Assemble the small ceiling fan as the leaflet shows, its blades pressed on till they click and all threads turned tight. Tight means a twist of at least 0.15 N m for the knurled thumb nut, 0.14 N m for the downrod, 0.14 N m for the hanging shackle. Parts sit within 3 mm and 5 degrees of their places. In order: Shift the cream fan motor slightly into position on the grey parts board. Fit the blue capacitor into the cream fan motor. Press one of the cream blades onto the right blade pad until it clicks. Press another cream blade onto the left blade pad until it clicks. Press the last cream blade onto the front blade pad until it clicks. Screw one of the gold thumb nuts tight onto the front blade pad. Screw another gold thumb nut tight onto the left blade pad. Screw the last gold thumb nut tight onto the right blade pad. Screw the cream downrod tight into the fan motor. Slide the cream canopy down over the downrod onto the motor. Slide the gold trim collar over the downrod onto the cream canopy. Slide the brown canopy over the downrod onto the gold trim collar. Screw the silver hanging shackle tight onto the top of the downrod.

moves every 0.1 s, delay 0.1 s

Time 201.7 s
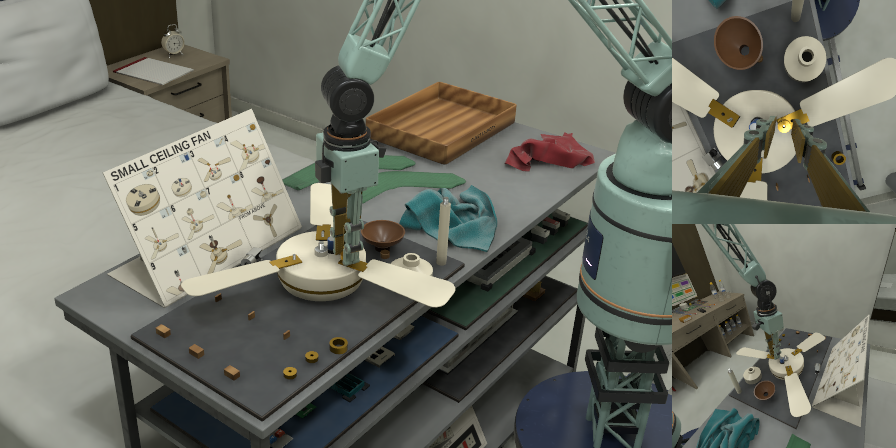C530 R504741635500600500554500416033e563555649

R500500500500463500500
R500500500500461500500
R500500500500461500500
R500500500500461500500
R500500500500461500500
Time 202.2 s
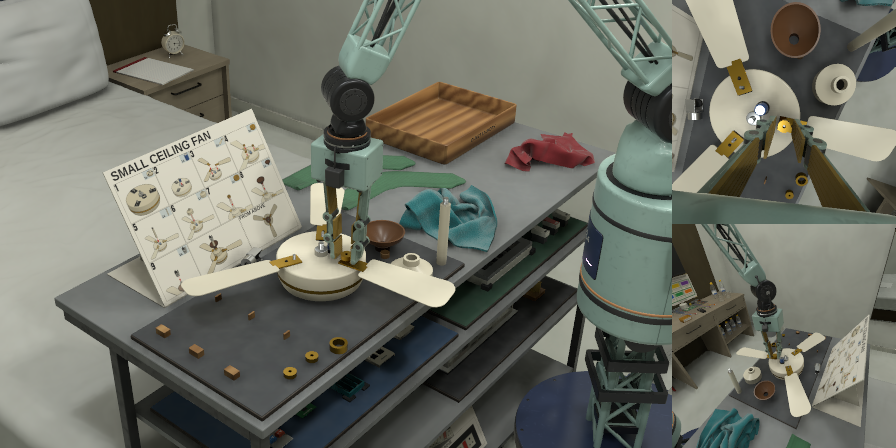C530 R504741635500600500595500468033e563555649

R500500500500461500500
R500500500500461499500
R500500500500461499500
R500500500500461500500
R500500500500461500500
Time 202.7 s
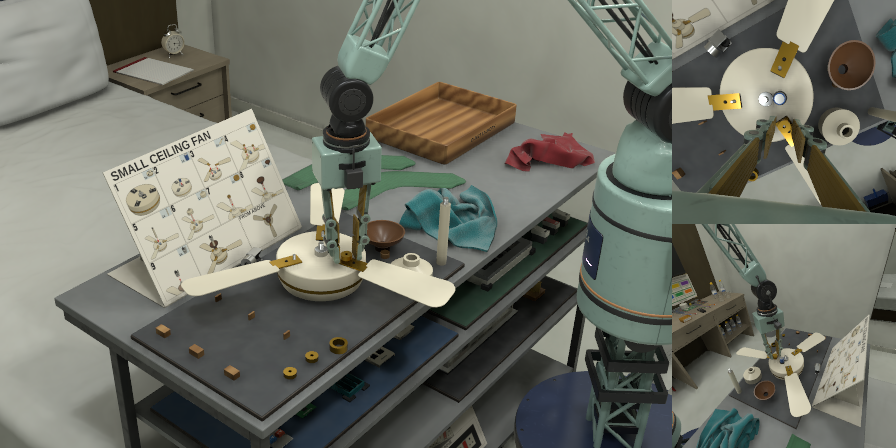C530 R505741635500600500591500542033e563555649

R500500500500461500500
R499500500500461500500
R500499500500461500500
R500500500500461500500
R500500500500461500500
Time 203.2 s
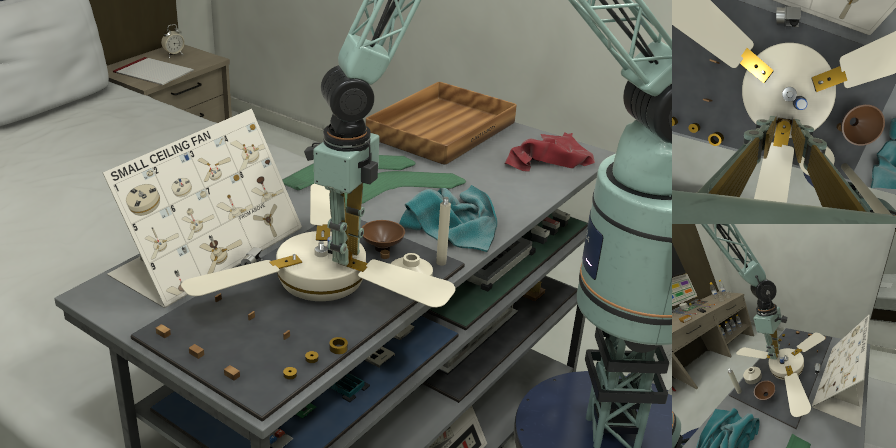C530 R504741635500600500537500593033e563555649

R500500500500461500500
R500500500500461499500
R500500500500461499500
R500500500500461500500
R500500500500461500500
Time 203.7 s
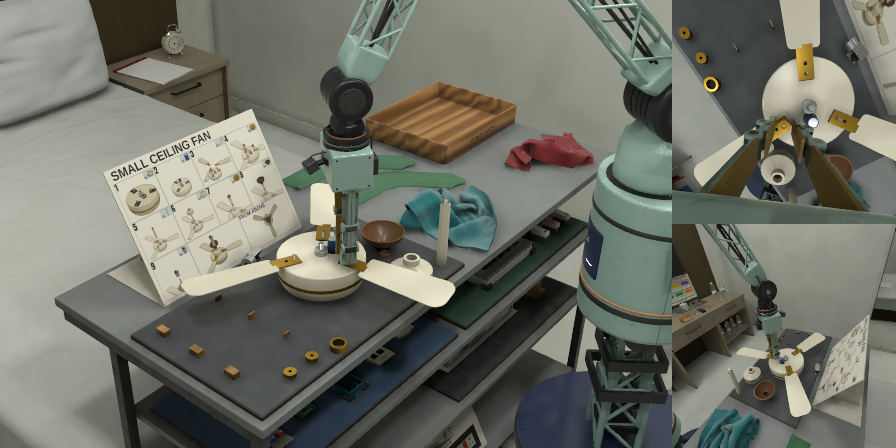C530 R504741635500600500463500593033e563555649

R500500500500461500500
R500500500500461500500
R500500500500461500500
R500500500500461500500
R500500500500462500500
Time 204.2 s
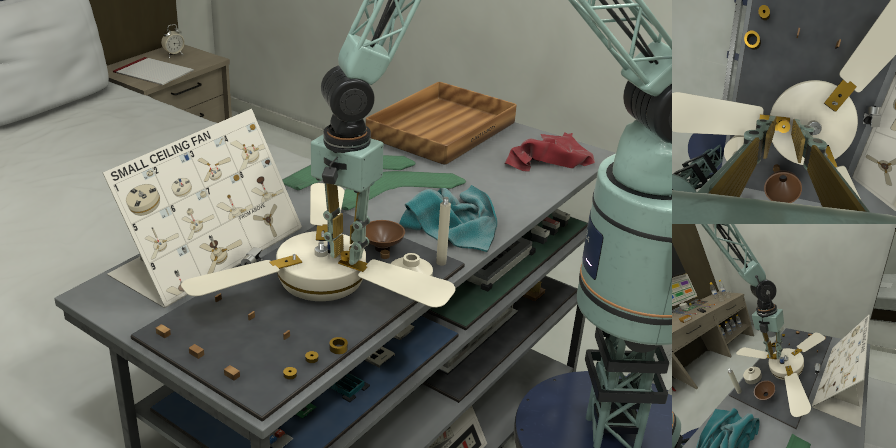C530 R504741635500600501409500542033e563555649

R500500500500462500500
R500500500500461500500
R500500500500461499500
R500500500500461499500
R500500500500461500500
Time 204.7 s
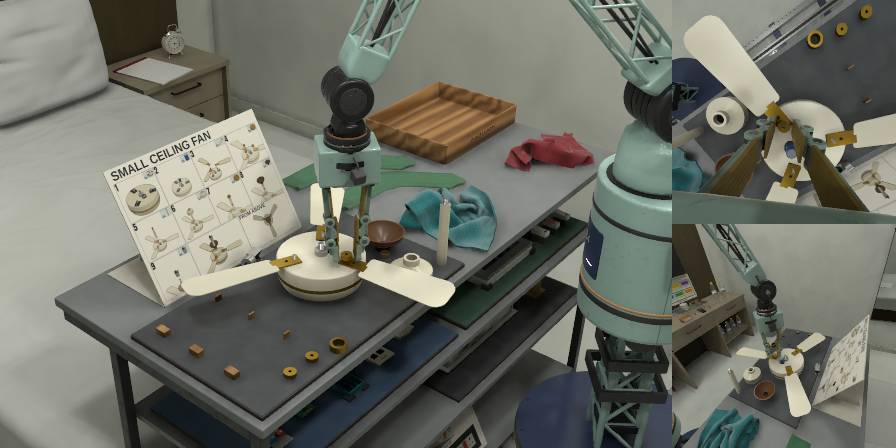C530 R504741635501600501405501469033e563555649

R500500500500461500500
R500500500500461500500
R499501500500461500500
R500500500499461500500
R500500500499466500500
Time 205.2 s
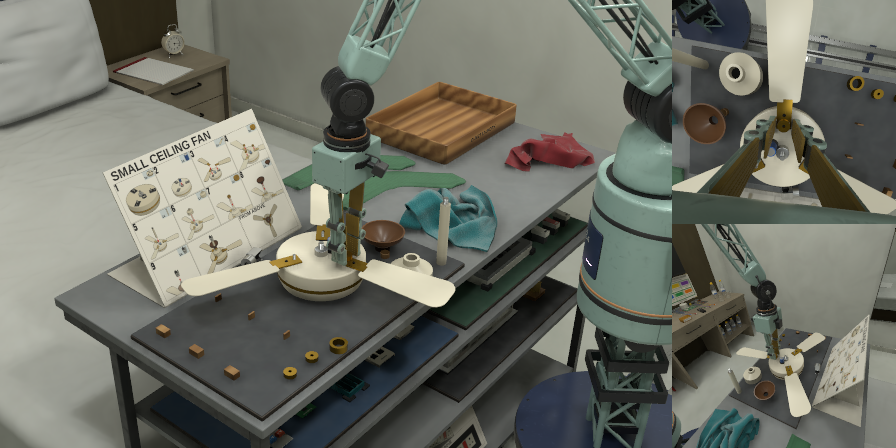C530 R504741634500600500452500412033e563555649

R500500500500481500500
hold
R500500500500500500500
hold
hold
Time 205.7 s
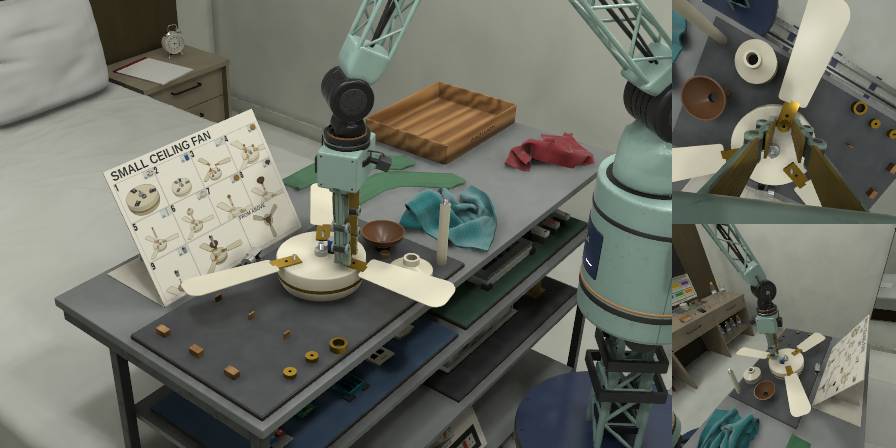C530 R504741635500600500468500405033e563555649

R500500500500500500485
hold
hold
hold
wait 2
R500500500500505500494
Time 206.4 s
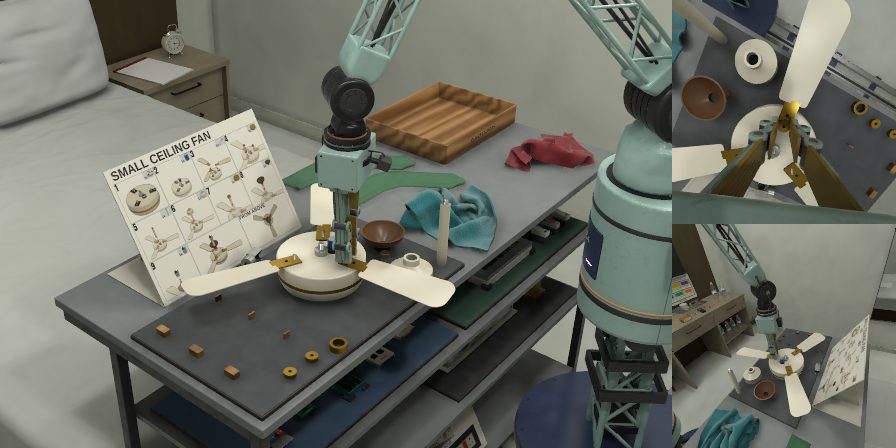C530 R504741635500600500468500405023e563555649

R500500500500520500500
R500500500500534500500
R500500500500539500500
R500500500500539500500
R500500500500539500500
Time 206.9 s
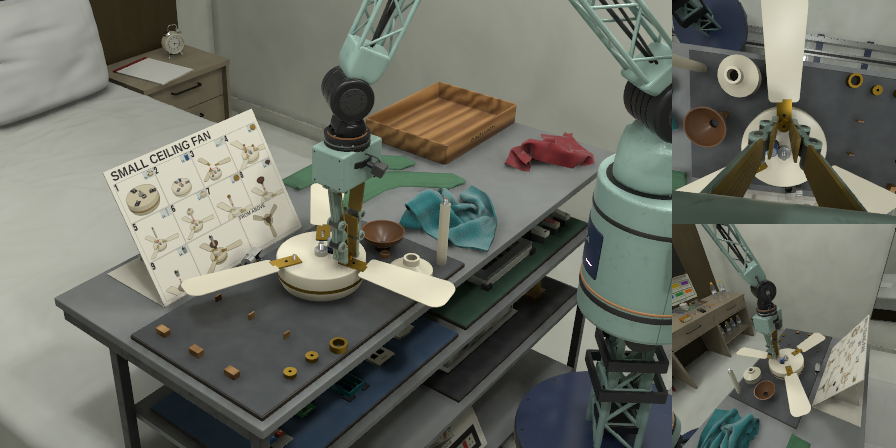C530 R504741635500600500425500434022e563555649

R500500499500539500500
R500500499500539500500
R500500500500539500500
R500500500500539500500
R500500500500539500500
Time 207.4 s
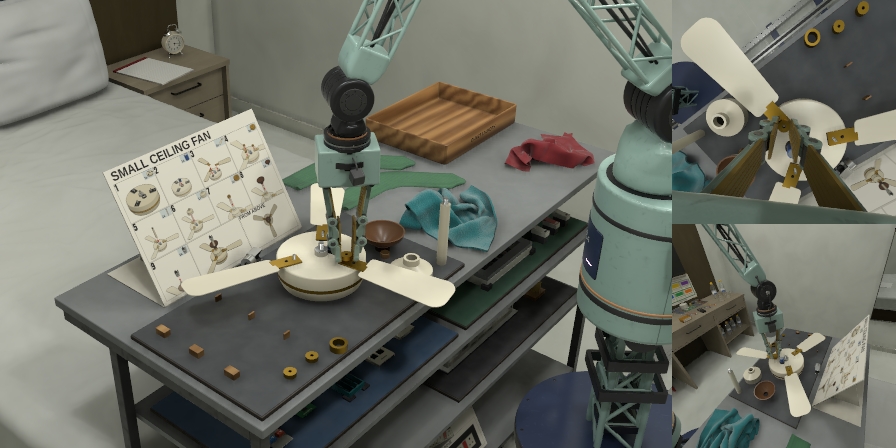C530 R505741635500600500400500503022e563555649

R499500499500539500500
R499500499500539500500
R499500499500539500500
R499500500500539501500
R499500500500539501500
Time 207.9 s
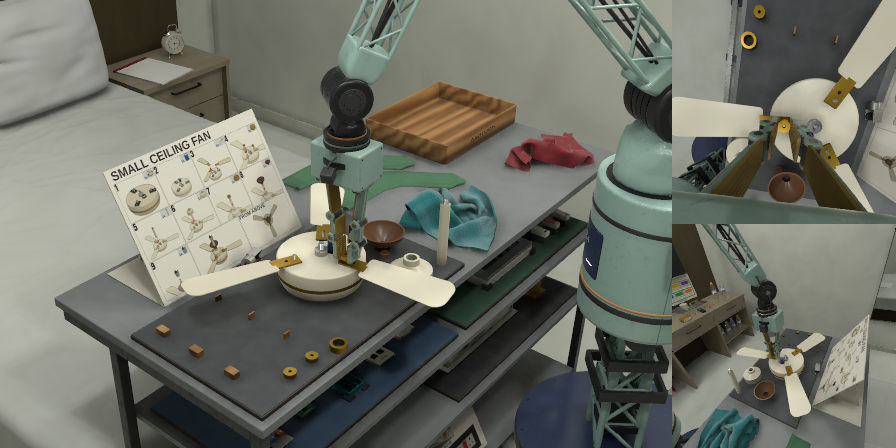C530 R505741635501600500429500571022e563555649

R499500500500539500500
R499500500500539500500
R499500500500539501500
R499500500500539501500
R499500500500539500500
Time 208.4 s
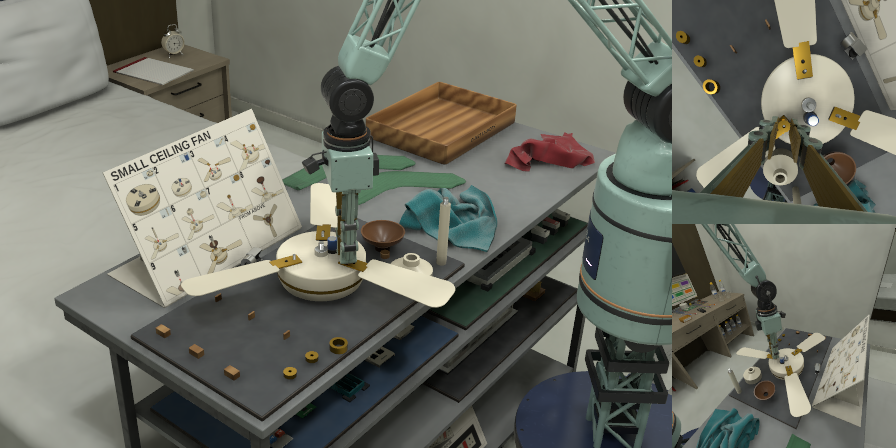C530 R505741635500600500497500600022e563555649

R499500500500539500500
R499500500500539500500
R499500500501539500500
R499500500501539501500
R499500500500539501500
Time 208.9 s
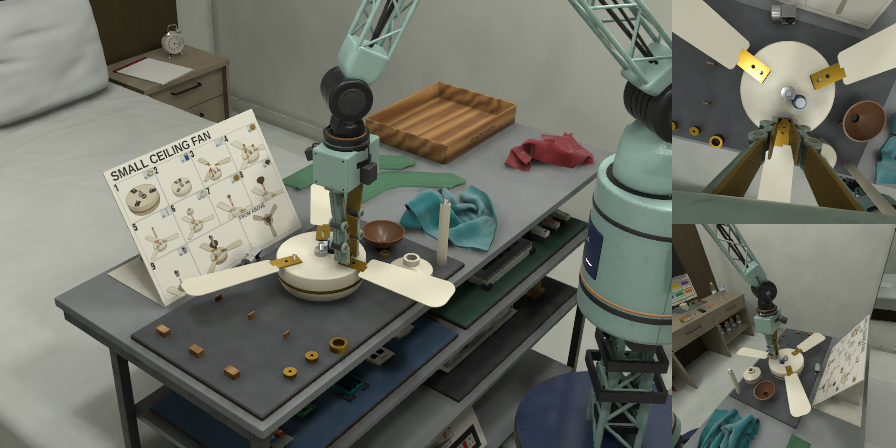C530 R505741634501600501566499575022e563555649

R499500500500539500500
R499500501500539500500
R499500501500539501500
R499500501500539501500
R500500500500539500500
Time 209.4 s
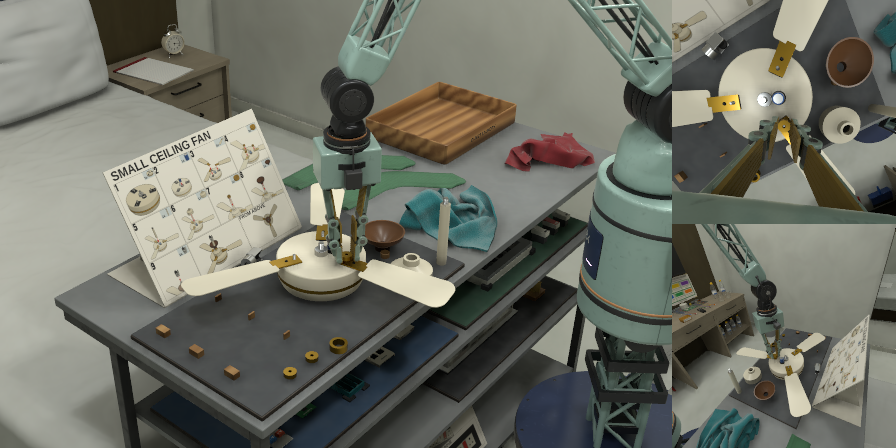C530 R505741634500600500600500510022e563555649

R500500500501539500500
R500500501500539500500
R500500501500539501500
R500500501500539501500
R500500500501539500500
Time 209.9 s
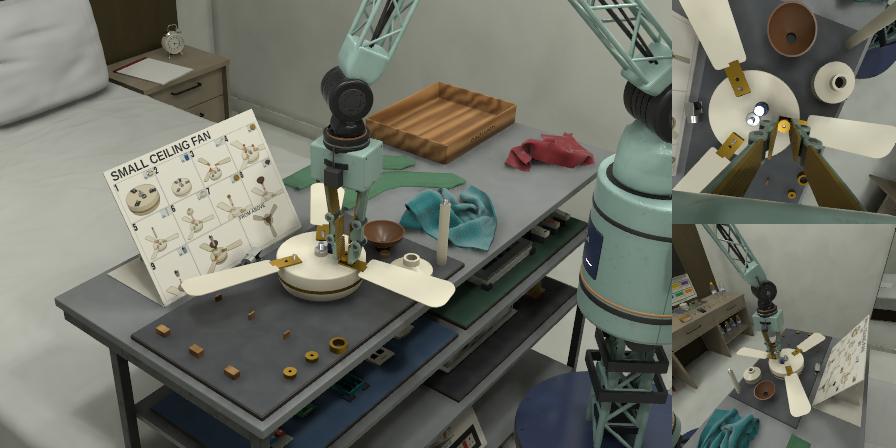C530 R504741635500600500579500439022e563555649

R500500500501538499510
R500500500500526500500
R500500500500510501500
hold
R500500500500498500500
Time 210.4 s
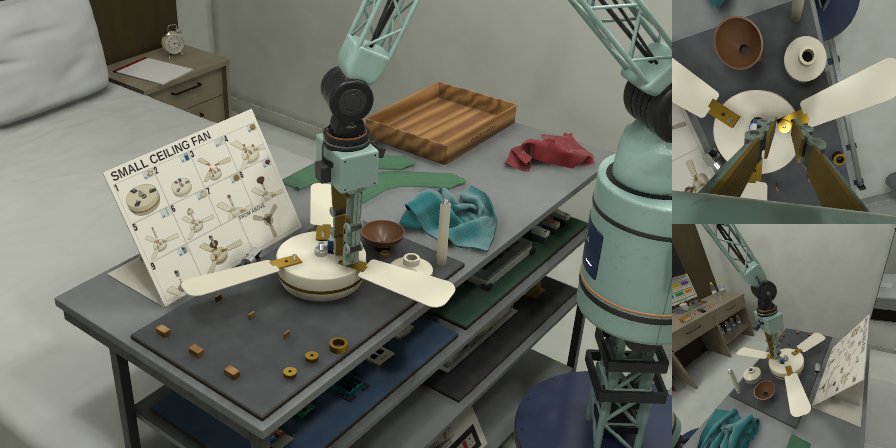C530 R504741635500600500543500410033e563555649

R500500501500486500500
R500500500500471500500
R500500499500462500500
R500500500500460500500
R500500500500460499500
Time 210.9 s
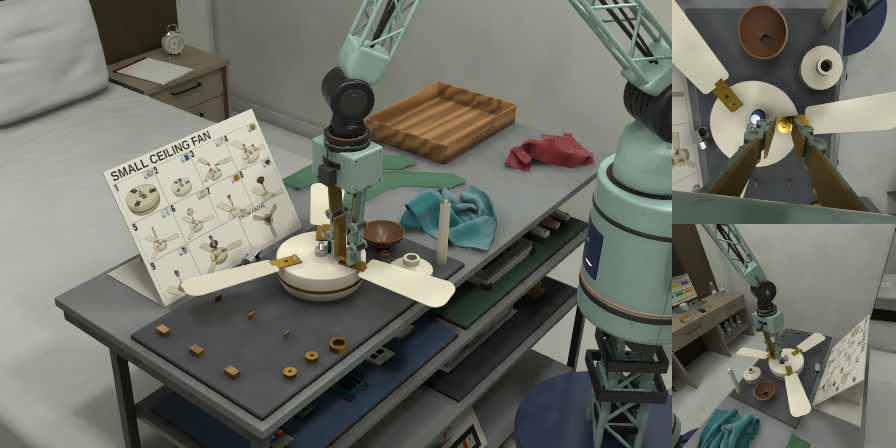C530 R504741634500600500578500438033e563555649

R500499500500461499500
R500500500500461500500
R500500500500461500500
R500500500500462500500
R500500500500461500500
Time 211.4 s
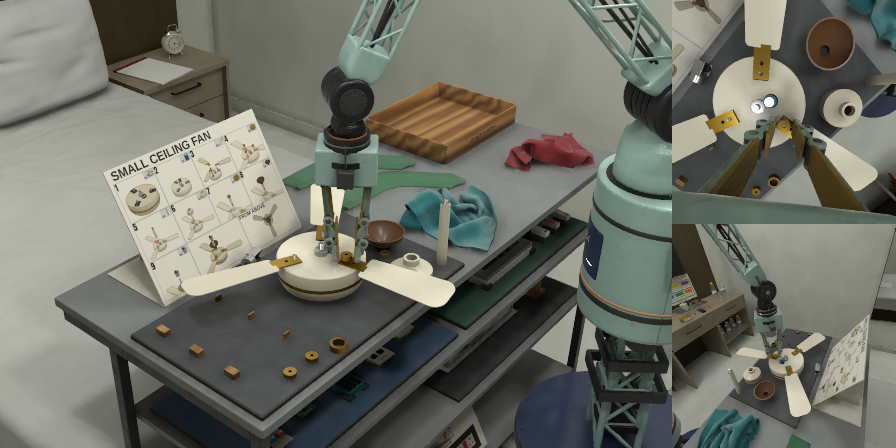C530 R504741635500600501600500509033e563555649

R500500500500461500500
R500500500500461500500
R500500500500461500500
R500500500500461499500
R500500500500461499500
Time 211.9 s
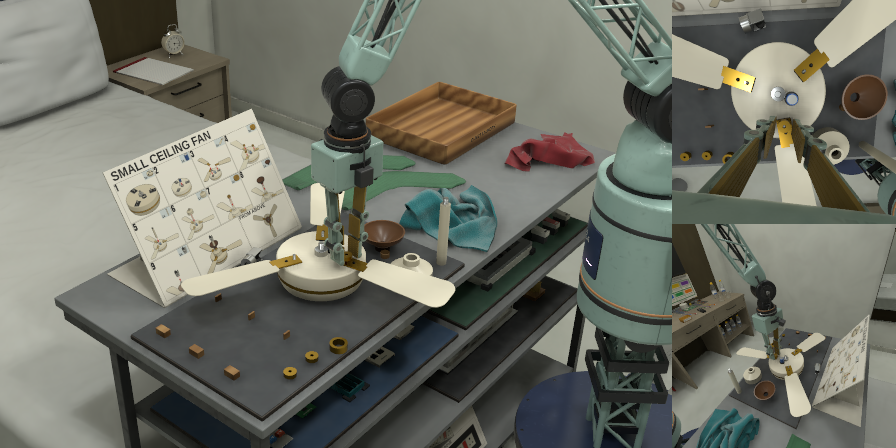C530 R504741635500600501567500575033e563555649

R500500500500461500500
R500500500500461500500
R500500500500461500500
R500500500500461500500
R500500500500461500500
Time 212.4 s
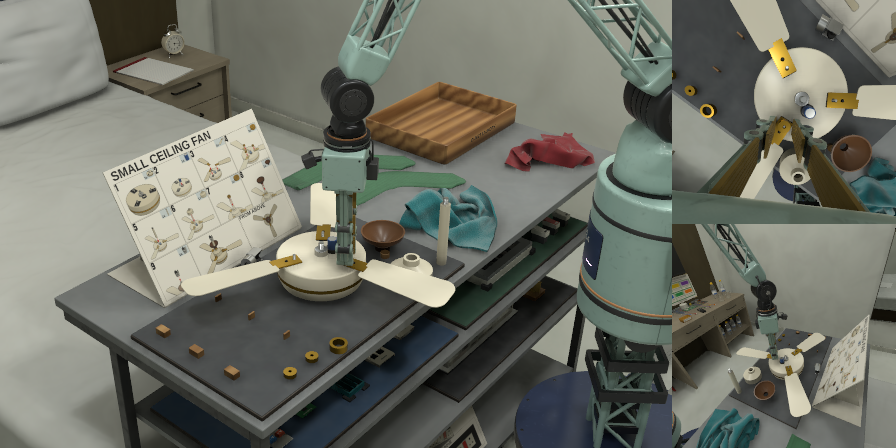C530 R504741635500600501497499600033e563555649

R500500500500461500500
R500500500500461499500
R500500501500461499500
R499500500500461500500
R500500500500461500500
